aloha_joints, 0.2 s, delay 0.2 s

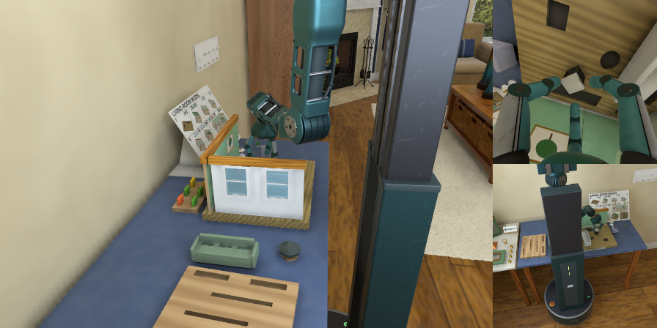R joints 56 -1 95 -33 -60 -118, 249 -339 109, 12 -13 -98, 29 95 -9, 53, tips 0 -35 153, 30 18 152, -30 17 152. Torso joints 838. Base. Camera 87 760 631, 18 -88 -44, -98 -18 -5
[0.982, -0.024, 1.651, -0.578, -1.047, -2.066, 0.36, 0.000, -0.035, 0.153, 0.030, 0.018, 0.152, -0.030, 0.017, 0.152, 0.838, 0.000, 0.000, 0.000]

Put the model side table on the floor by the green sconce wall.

[0.975, -0.017, 1.575, -0.611, -1.000, -2.002, 0.36, 0.000, -0.035, 0.153, 0.030, 0.017, 0.153, -0.030, 0.018, 0.153, 0.838, 0.000, 0.000, 0.000]
